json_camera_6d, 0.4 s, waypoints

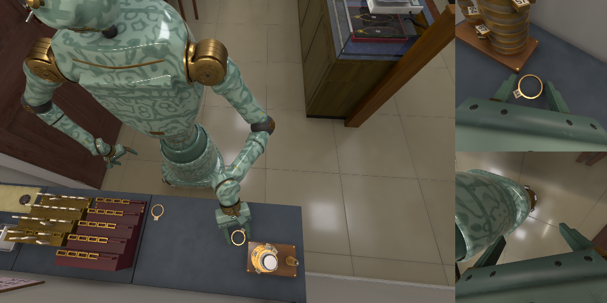R -591 40 1213, 27 31 91, -86 51 9, 110. L 38 301 723, 21 91 35, -97 24 -7, 59. Base. Camera 1650, -4 -40 -92
{"right": {"position": [-0.591, 0.040, 1.213], "rotation": [0.437, 0.805, -0.401, -0.857, 0.508, 0.087], "gripper": 0.110}, "left": {"position": [0.038, 0.301, 0.723], "rotation": [0.147, 0.323, -0.935, -0.967, 0.245, -0.068], "gripper": 0.059}, "base": [0.000, 0.000, 0.000]}

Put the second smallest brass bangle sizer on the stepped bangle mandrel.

{"right": {"position": [-0.591, 0.040, 1.213], "rotation": [0.441, 0.802, -0.403, -0.853, 0.514, 0.090], "gripper": 0.110}, "left": {"position": [0.038, 0.301, 0.723], "rotation": [0.147, 0.323, -0.935, -0.967, 0.244, -0.068], "gripper": 0.053}, "base": [0.000, 0.000, 0.001]}
